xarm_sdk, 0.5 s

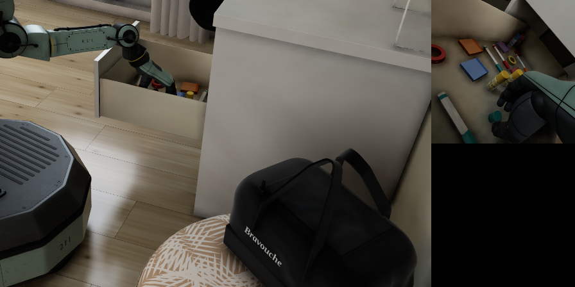R 470 -264 340, -12 1 -99, 63 -77 -9, 33, tips 20 30 149, 31 82 150, 8 82 150, -13 49 80. Camera -809 -1072 1271, 75 34 -58, 48 -87 11
arm.set_servo_cartesian([469.9, -264.0, 339.6, -175.0, 5.2, 39.6])
arm.set_gripper_position(242)
arm.move_thumb(19.6, 30.4, 148.6)
arm.move_index(30.7, 82.2, 149.6)
arm.move_middle(7.9, 82.4, 149.6)
arm.move_ring(-13.2, 48.7, 79.8)

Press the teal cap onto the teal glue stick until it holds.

arm.set_servo_cartesian([469.7, -263.8, 320.0, -175.2, 5.1, 39.5])
arm.move_thumb(19.8, 30.1, 148.7)
arm.move_index(30.5, 82.5, 150.5)
arm.move_middle(7.9, 81.8, 150.2)
arm.move_ring(-13.2, 48.9, 80.2)
